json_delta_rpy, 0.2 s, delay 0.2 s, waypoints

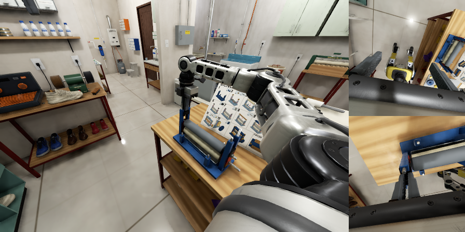R 468 -430 194, 0 0 -100, -100 6 0, 8. L 403 16 531, 0 0 -100, 0 -100 0, 110. Base. Head -40 34. Camera 108 -57 494, 63 -53 -56, -64 -77 0

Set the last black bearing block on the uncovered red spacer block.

{"right": {"position": {"x": 0.1, "y": 0.1, "z": -29.3}, "rotation": {"roll": 0.3, "pitch": 0.4, "yaw": 0.0}, "grip": 0.05}, "base": {"forward": 0.6, "left": 0.0, "turn_left": 0.0}, "head": {"pan": 0.6, "tilt": 0.0}}
